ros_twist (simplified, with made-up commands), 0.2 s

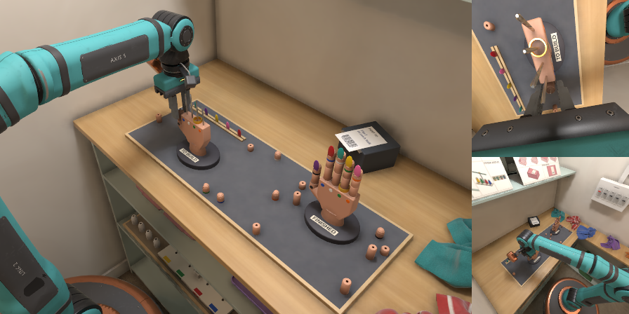R 490 244 981, 0 0 -100, -95 -30 0, 26. Camera 224 -632 1604, 33 68 -66, 90 -44 0

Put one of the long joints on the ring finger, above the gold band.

twist: {linear: {x: 0.003, y: -0.001, z: 0.104}, angular: {x: 0.00, y: 0.00, z: 0.00}}
gripper: {position: 0.026}
